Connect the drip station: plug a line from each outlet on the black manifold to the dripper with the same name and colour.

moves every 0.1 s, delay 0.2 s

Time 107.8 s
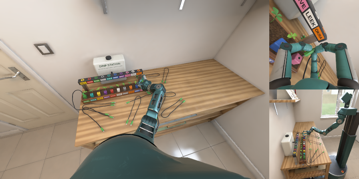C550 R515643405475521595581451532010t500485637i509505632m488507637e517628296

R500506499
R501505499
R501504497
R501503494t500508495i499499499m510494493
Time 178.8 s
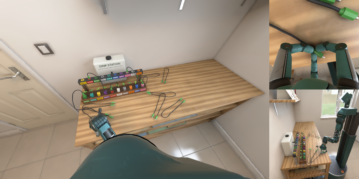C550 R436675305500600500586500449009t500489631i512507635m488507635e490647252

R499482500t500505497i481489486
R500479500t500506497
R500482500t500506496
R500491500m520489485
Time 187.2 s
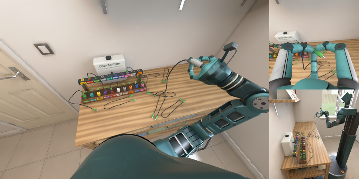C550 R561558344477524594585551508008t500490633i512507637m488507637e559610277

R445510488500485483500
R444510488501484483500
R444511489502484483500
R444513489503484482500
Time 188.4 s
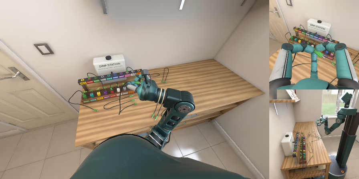C550 R494581334443530577579544542008t500490633i512507637m488507637e526634280

R460530502481506530500
R457532502479506528500
R455533502479505524500
R454534502480504520500
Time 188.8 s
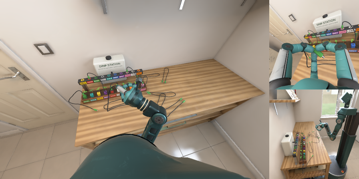C550 R477593335438522575552584518008t500490633i512507637m488507637e501646258

R453535503482504515500
R453535503485504511500
R453534504488504508500
R453533506491504505500
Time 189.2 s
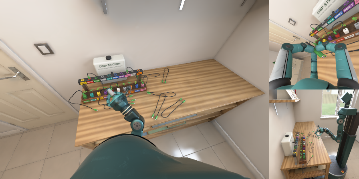C550 R458608336436525573525596488008t500490633i512507637m488507637e494647237

R453532511495505503500
R454531518498506502500
R460527528501509501500
R468520540504514501500
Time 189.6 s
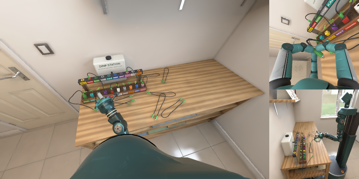C550 R438622338438530573515595474008t500490633i512507637m488507637e499647235

R476514549506516500500
R481509554508517500500
R484508553507516498500
R486511549505514497500
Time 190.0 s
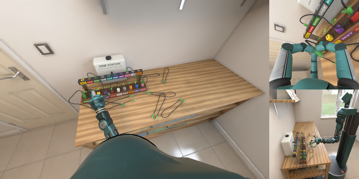C550 R424632354452526584510597476008t500490633i512507637m488507637e492647250

R490513540503511496500
R493514529501507496500
R496511517499504497500
R499505507
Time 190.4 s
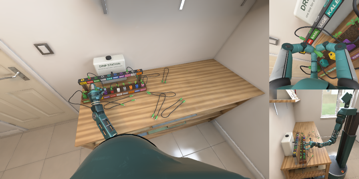C550 R418636375471519594509598482008t500490633i512507637m488507637e478643267

hold
hold
R500500500
hold
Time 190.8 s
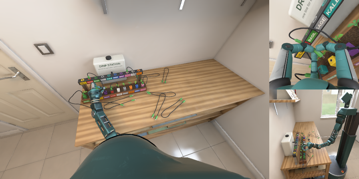C550 R417639380475521595511598481008t500490633i512507637m488507637e475641271

hold
R499508502
R499516504
R499517504
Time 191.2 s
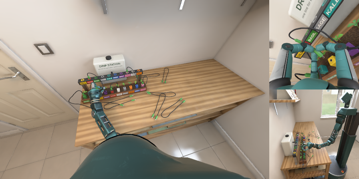C550 R417639380475521595511598481008t500490633i512507637m488507637e475641271

R499513502
R500509500
R500507499
R500506499
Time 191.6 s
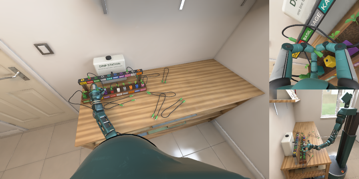C550 R417645381475521595511598481008t500490633i512507637m488507637e474641272

R500507498
R501508496
R502508493
R502509490
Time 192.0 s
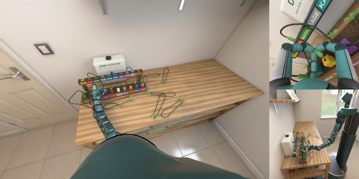C550 R417646381475520595510598482009t500490634i512507637m488507637e473640273

R502509489
R503510488
R504512487t500508494i479488483m521488483
R503516488
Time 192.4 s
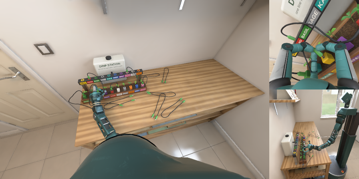C550 R417646378475520595510598482009t500489634i512507638m488507638e475641271

R502519490t500509493i479488482m522487481
R502523491
R502526492
R502526493496499497500
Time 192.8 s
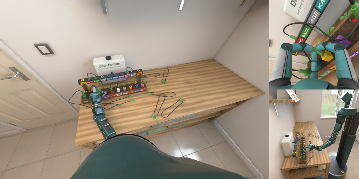C550 R418646376475518595509598484010t500488635i512507639m489507640e475642269

hold
hold
hold
R502522494
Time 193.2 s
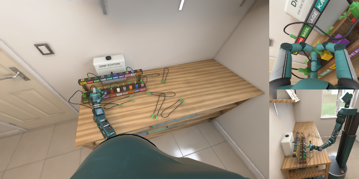C550 R418647376475517596509599485010t500487635i512507640m489507640e475642270

R502519493
R501518492
R501517492t500511493i478487479m522487479
R501519492
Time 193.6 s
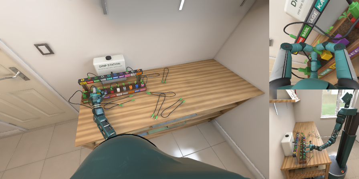C550 R418646375475517595509598485010t500487635i512507640m489507640e476642269

R501521493
R501523494
R501524495
hold
